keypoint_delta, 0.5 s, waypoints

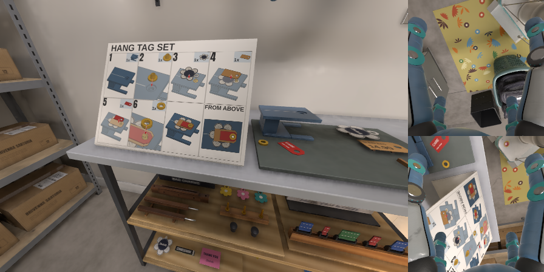R 138 -99 239, 0 100 0, -95 0 -32, 126, tips 0 -73 123, 72 0 123, 0 72 123, -72 0 123. L -346 -90 66, 1 100 0, 95 -1 31, 126, tips 0 73 123, 73 0 123, 0 -73 123, -73 0 123. Base. Head -19 28. Camera 1037, 0 46 89, 100 0 0

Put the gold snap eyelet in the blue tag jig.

R499500500t500500500i500500500m500500500r500500500 L500500500 B520507376
